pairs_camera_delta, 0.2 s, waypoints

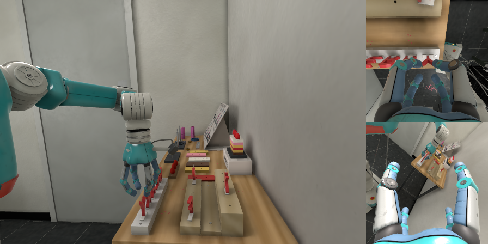R -99 31 1, 5 29 96, 99 8 -7, 126, tips 0 -73 123, 72 0 123, 0 72 123, -72 0 123. L -107 173 490, 3 99 13, 62 8 -78, 31, tips 0 23 123, 22 0 122, 0 -21 122, -22 0 122. Camera 340, -5 -99 -14

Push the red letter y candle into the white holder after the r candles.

R: position x=+0 y=+0 z=+0 | L: position x=+0 y=-35 z=+2 rotation rx=-1.5 ry=+0.7 rz=+1.3 grip=+38 thumb thumb_x=+0 thumb_y=+19 thumb_z=+1 index index_x=+20 index_y=+0 index_z=+1 middle middle_x=+0 middle_y=-21 middle_z=+1 ring ring_x=-21 ring_y=+0 ring_z=+1
